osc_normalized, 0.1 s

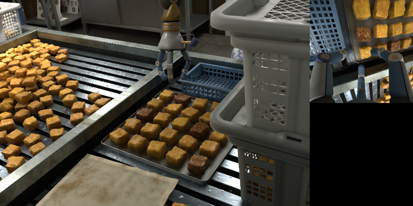R 529 -143 79, 29 13 -95, 79 -59 16, 53, tips 0 -36 146, 29 17 146, -29 17 146. Base. Camera 1372 419 590, -68 -52 -51, -56 82 -10

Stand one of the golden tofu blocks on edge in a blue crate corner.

[0.035, -0.014, -0.025, -0.002, -0.023, -0.159, 0.18, 0.000, 0.000, 0.000, 0.000, 0.000, 0.000, 0.000, 0.000, 0.000, 0.000, 0.000, 0.000]
